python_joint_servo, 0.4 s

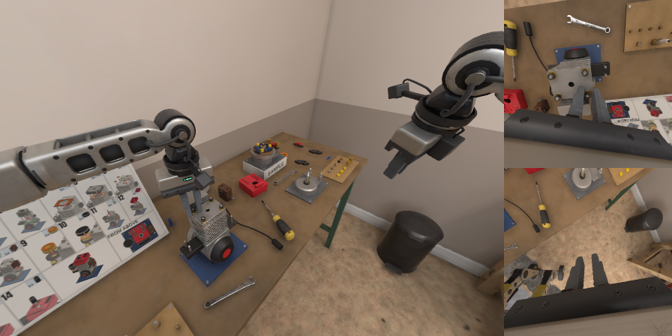R joints 131 76 -113 116 -89 92 18, 409 -362 317, 28 -11 -95, 32 -93 20, 15. L joints 87 23 -85 85 -93 94 82, 484 76 197, 0 0 -100, -34 94 0, 15. Torso joints 449. Base. Camera 128 -14 542, 82 -13 -55, -16 -99 0
right.servo_j([2.292, 1.324, -1.978, 2.033, -1.555, 1.608, 0.316])
right.gripper.move(0.015)
left.servo_j([1.512, 0.401, -1.476, 1.484, -1.627, 1.639, 1.424])
left.gripper.move(0.015)
torso.move(0.449)
base.move(0.000, 0.000, 0.000)

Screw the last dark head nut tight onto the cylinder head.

right.servo_j([2.293, 1.324, -1.977, 2.032, -1.554, 1.609, 0.315])
left.servo_j([1.514, 0.394, -1.476, 1.469, -1.623, 1.629, 2.265])
